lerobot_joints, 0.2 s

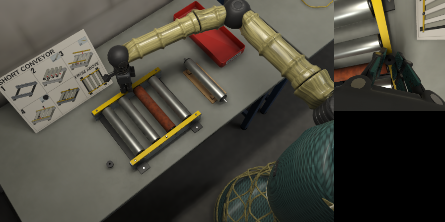R joints 94 36 81 82 95 84 15, 874 -181 111, 0 1 -100, 50 -87 -1, 25. Torso joints 630. Base. Camera 457 398 1371, 15 -38 -91, -94 -35 -1
{"j1.pos": 94.3, "j2.pos": 35.8, "j3.pos": 81.5, "j4.pos": 81.6, "j5.pos": 94.6, "j6.pos": 84.3, "j7.pos": 15.5, "grip.pos": 23, "t1.pos": 629.9, "forward.pos": 0.0, "left.pos": 0.0, "turn_left.pos": 0.0}

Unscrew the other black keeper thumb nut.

{"j1.pos": 94.4, "j2.pos": 35.7, "j3.pos": 81.3, "j4.pos": 81.6, "j5.pos": 94.3, "j6.pos": 84.2, "j7.pos": -10.4, "grip.pos": 0, "t1.pos": 629.8, "forward.pos": 0.2, "left.pos": 0.0, "turn_left.pos": 0.0}
